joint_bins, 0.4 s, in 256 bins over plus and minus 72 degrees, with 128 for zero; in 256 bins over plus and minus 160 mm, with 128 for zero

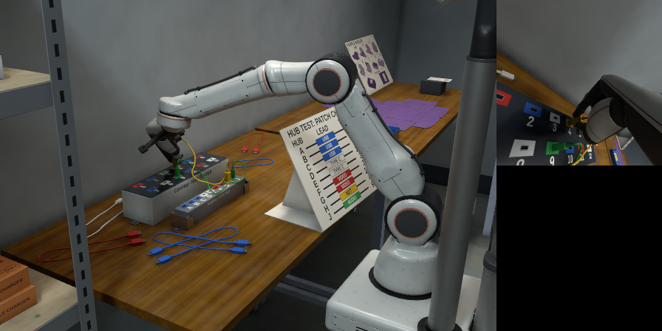R joints -11 29 83 -81 59 46, 796 -34 994, 6 -50 -86, 91 -32 25, 0, tips 9 51 174, 25 76 178, 9 64 89, -15 61 79, -31 60 72. Torso joints 436. Base. Camera -219 1150 1560, 50 -79 -36, -84 -54 1

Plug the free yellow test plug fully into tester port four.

130 127 128 137 124 126 0 130 129 128 128 127 127 128 128 128 128 128 128 128 128 128 128 128 128 128
